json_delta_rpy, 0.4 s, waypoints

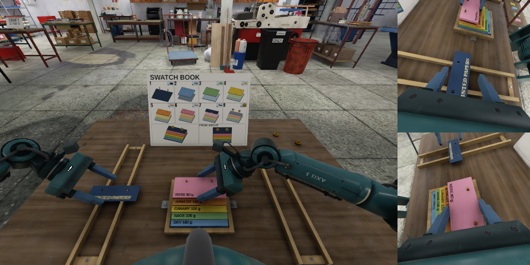R 374 -10 56, 0 72 -70, 100 0 0, 67. L 365 278 55, -2 -72 -70, -100 2 1, 70. Base. Head 0 39. Camera 115 0 478, 77 0 -64, 0 -100 0

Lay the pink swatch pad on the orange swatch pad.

{"right": {"position": {"x": -0.5, "y": 0.2, "z": -5.2}, "rotation": {"roll": 0.1, "pitch": 0.4, "yaw": 0.4}, "grip": 0.51}, "left": {"position": {"x": -0.6, "y": -0.5, "z": 0.5}}, "base": {"forward": -0.5, "left": 0.3, "turn_left": 0.0}}
